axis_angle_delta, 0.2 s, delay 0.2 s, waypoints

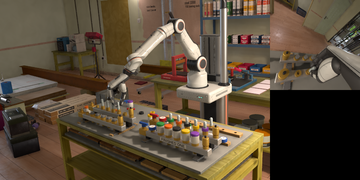R 754 -127 161, -1 0 -100, 82 -57 -1, 5, tips 22 52 176, 34 80 179, 9 76 177, -15 61 79, -31 60 72. Base. Camera 1916 1269 742, -66 -70 -27, -71 70 -8

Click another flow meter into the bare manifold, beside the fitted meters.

position: -0.2 0.0 -1.2; gripper: 0.0; thumb: 0.4 2.6 -1.0; index: -0.4 -2.0 -0.8; middle: 0.0 -0.8 -0.3; ring: 0.0 0.0 0.0; little: 0.1 -0.1 0.0
base: -0.1 0.1 0.0
